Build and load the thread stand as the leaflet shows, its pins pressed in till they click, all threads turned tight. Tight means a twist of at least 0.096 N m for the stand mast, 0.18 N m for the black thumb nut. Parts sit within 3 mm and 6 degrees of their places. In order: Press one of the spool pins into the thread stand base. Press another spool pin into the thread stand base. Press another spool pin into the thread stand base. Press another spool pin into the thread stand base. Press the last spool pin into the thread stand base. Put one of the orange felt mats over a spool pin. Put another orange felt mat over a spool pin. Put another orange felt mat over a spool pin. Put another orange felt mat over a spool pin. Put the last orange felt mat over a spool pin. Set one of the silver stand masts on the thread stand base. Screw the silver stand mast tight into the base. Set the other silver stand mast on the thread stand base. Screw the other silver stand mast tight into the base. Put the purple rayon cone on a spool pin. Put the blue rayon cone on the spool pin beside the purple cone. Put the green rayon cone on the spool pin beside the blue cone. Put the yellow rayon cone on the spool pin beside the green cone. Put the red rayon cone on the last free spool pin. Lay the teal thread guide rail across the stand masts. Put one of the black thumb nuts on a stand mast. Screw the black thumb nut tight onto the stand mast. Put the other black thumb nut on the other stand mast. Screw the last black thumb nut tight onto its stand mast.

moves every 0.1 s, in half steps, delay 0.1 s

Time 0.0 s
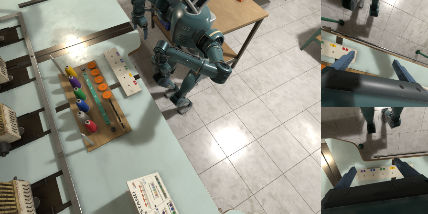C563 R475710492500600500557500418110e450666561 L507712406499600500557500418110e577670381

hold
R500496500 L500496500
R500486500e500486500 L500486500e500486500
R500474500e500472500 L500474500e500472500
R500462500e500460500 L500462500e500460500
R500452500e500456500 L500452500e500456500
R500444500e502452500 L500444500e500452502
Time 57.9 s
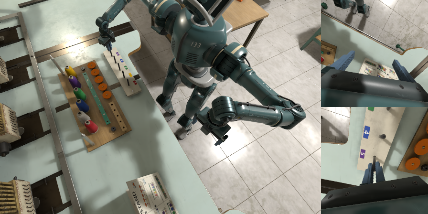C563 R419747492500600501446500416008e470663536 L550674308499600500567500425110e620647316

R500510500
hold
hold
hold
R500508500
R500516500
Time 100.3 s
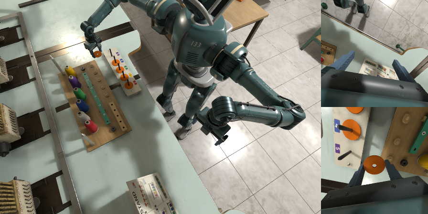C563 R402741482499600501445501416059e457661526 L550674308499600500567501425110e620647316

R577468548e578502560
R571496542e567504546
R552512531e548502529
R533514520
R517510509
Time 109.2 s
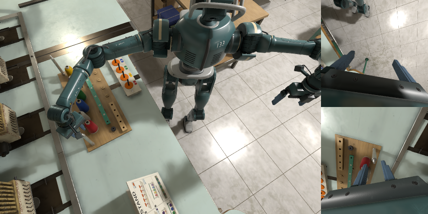C563 R407714324499600501445500416039e431658394 L646674342499600500600500497110e689647398

R500514500
R500528502
R500538502
R500540500
R500542500
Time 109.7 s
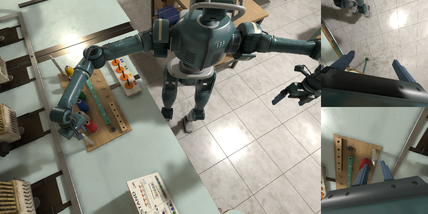C563 R407720324499600501445500416035e431661394 L646674342499600500600500497110e689647398

R500542500
R498538500
R500530500
R500518500
hold
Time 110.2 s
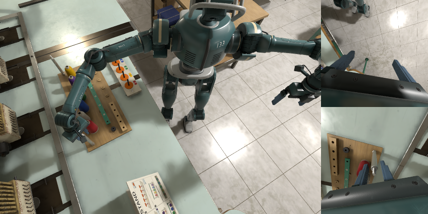C563 R407729324499600501445500416035e431663393 L646674342499600500600500497110e689647398

hold
R500498500500500500466
hold
hold
hold
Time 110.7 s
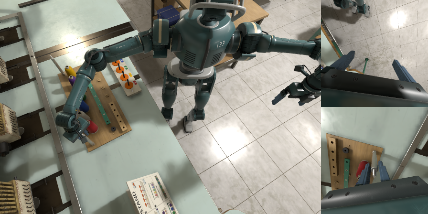C563 R407730324499600501445500416019e431663393 L646674342499600500600501497110e689647398

hold
hold
R500498500
R500486500
R500468500
R500446500
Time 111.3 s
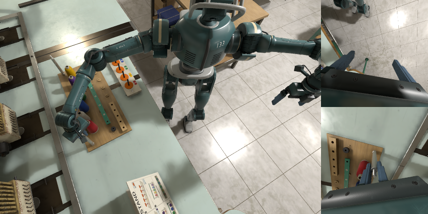C563 R407728324499600501445500416017e431663393 L646674342500600500600500497110e689647398

R500428500
R502408498
R502400500
R502406500
R500420500
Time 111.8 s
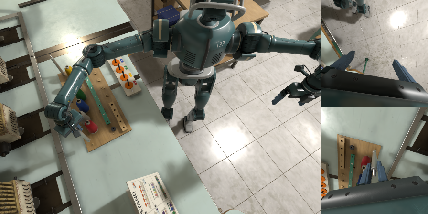C563 R407705324499600501445500416017e431656394 L646674342500600500600500497110e689647398

R500442498
R500460500
R500482500
R500494500
hold
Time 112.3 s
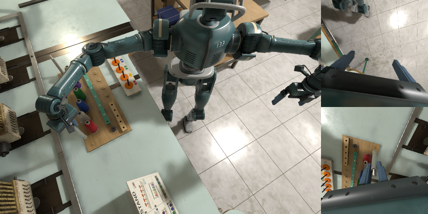C563 R407696323499600501445500416017e432654392 L646674342500600500600500497110e689647398

hold
B498499500
B490494499
B479488499
B467482499
B458477498
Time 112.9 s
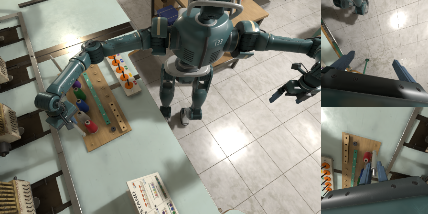C563 R403696331499600501445501417017e428654400 L642674349499600500600501496110e685647405

B450472498
B445469497
B442467498
B442467497
B443468498
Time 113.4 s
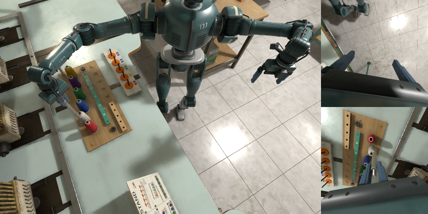C563 R389696358499600501444500417017e416654424 L628674375499600500600500496110e673647426

B447471498
B453474498
B462479498
B472484498
B482490499
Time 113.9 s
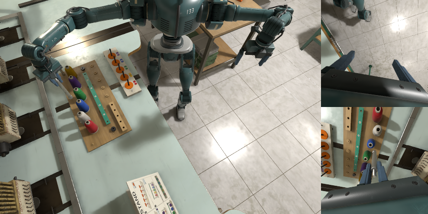C563 R374696386499600501444500417017e401654454 L614673401500600499600500495110e658647455

hold
hold
hold
hold
hold
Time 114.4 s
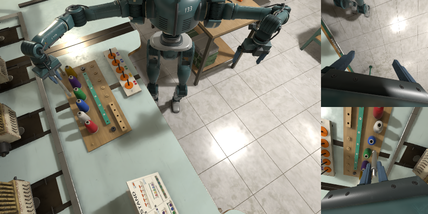C563 R374696387499600501444500417017e400654456 L613674402499600500600501495110e657647457

hold
hold
R502498500
R514498505
R531496510
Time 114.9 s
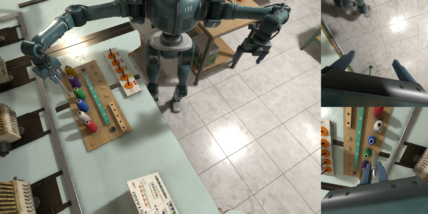C563 R374696388499600501443500418017e400654456 L613674402499600500600500495110e657647457

R553496515
R573498520
R592506527
R600514530
R606520530
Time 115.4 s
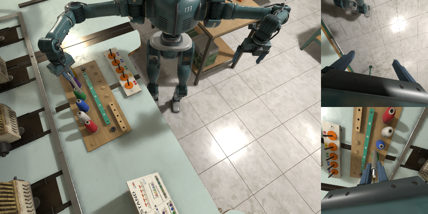C563 R391697393499600501444500417017e396655465 L613674402499600500600500495110e657647457

R606526530500498498500
R606528530
R604530530
R606530530
R604530528
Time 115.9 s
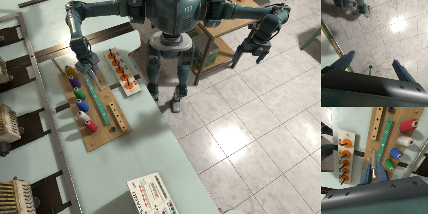C563 R421704402499600500444500417017e395658471 L613674402500600500600500495110e657647457

R604532528e505498484
R602534528e509494473
R602534528502498500500e508498465
R600536528
R588534525
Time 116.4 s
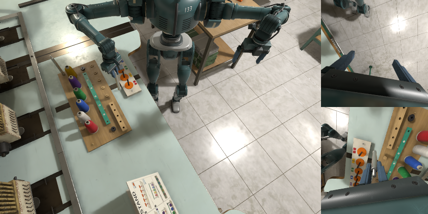C563 R447713409499600501445500416017e397658463 L613674402500600500600500495110e657647457

R573530522
R555522517
R537514510
R518506505
hold
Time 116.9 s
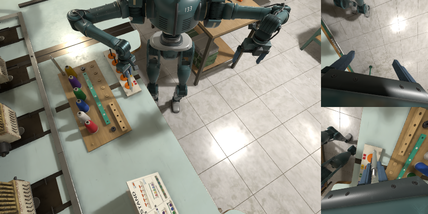C563 R460718413499600501445500416017e400660456 L613674402499600500600500495110e657647457

hold
hold
R500510498
R500520498
R500522500
R500516500
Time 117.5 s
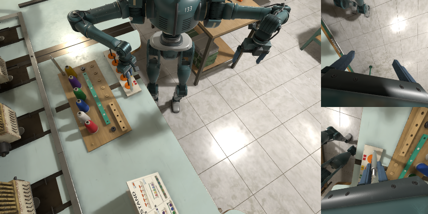C563 R460722413499600501445500416017e400661455 L613674402499600500600500495110e657647457

R500512500498500500500
R500512500
hold
hold
hold
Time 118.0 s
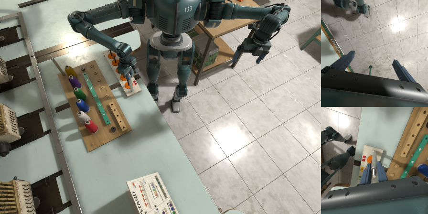C563 R460724413499600500445500416017e400662455 L613674402499600500600500495110e657647457

R500504500
R500510500500508500500
R500510500500546500500
R500504500500588500500
R500504500500610500500e498496500
R500504500500616500500
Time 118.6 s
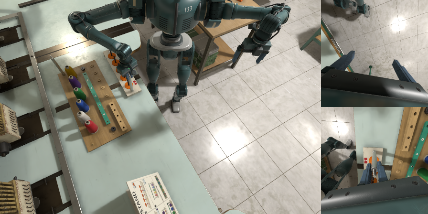C563 R460725413499600500417499445017e400662455 L613674402499600499600501495110e657647457

R500504500500616500500
R500504500500618500500
R500504500500618500500
R500504500500618500500
R500504498500618500500e500502500
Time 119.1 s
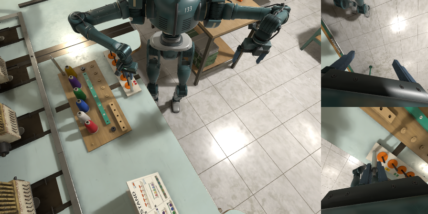C563 R460725413499600500410499543017e400663455 L613674402499600500600501495110e657648457

R500504500500616500500
R500504500500616500500
R500504500500618500500e502500498
R498504500500618500500
R498504500500610500500
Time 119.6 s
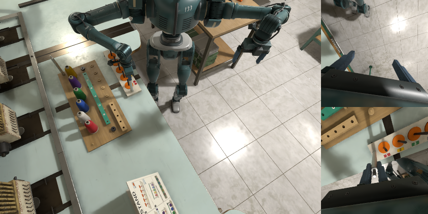C563 R460725413499600500491500600017e400663456 L613674402499600500600501495110e657647457

R500504500500572500500
hold
hold
hold
R498504500500500500510
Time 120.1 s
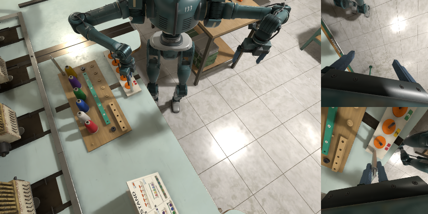C563 R460725413499600500532500595017e400663455 L613674402499600500600501495110e657647457

R498504500500500500509
hold
hold
R500500500500476500500
R500500500500432500500
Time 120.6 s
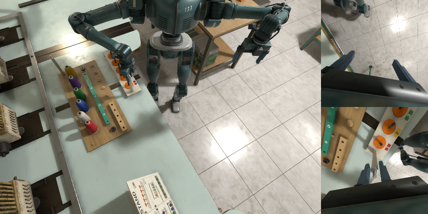C563 R460726413499600500531500595026e400664456 L613674402499600500600501495110e657647457

R500500500500398500500e500492498
R500500500500384500500
R502500500500382500500
R502500500500384500500
R500500500500384500500
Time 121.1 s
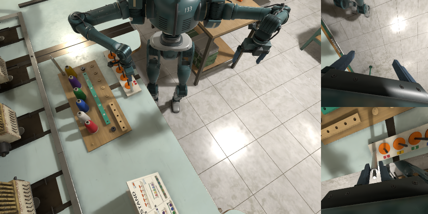C563 R460726413499600500443499582026e400663455 L613674402499600500600501495110e657648456

R500500500500382500500
R500500500500384500500e498490500
R500500500500382500500
R500498500500384500500
R500500500500384500500
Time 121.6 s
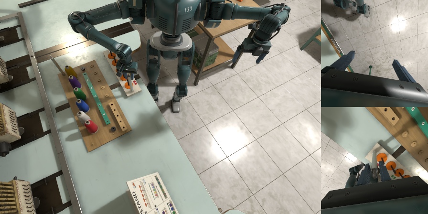C563 R460726413499600500400499492026e400662455 L613674402499600500600501495110e657648456

R500500500500384500500
R498500500500382500500
R500500500500382500500e500496500
R500500500500384500500
R500500500500384500500
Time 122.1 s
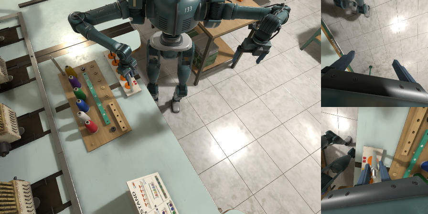C563 R460726413499600500456500410026e400662455 L613673402499600499600500495110e657647457

R500502500500382500500
R500500500500382500500e500492498
R500500500500382500500
R500500500500384500500
R500500500500384500500
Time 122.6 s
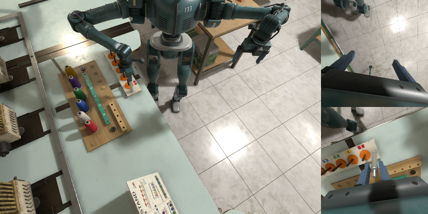C563 R460726413500600500555500417026e400661455 L613674402499600500600501495110e657647457

R500500500500382500500
R500500500500382500500
R500500500500384500500e500492496
R500500500500384500500
R500500500500384500500
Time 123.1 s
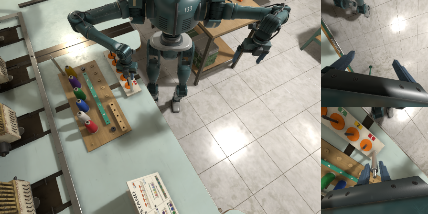C563 R460726413500600500600500495026e400661456 L613674402499600500600501495110e657647457

R500500500500382502500
R500500500500408502500
R500500500500452500500
hold
hold
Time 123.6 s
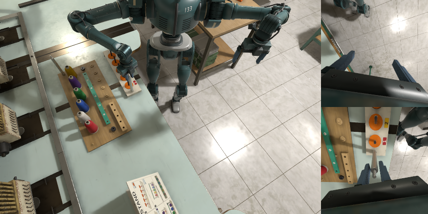C563 R460726413500600500570500571026e400661455 L613674402499600500600501495110e657647457

R500500500500500500474
hold
hold
hold
hold
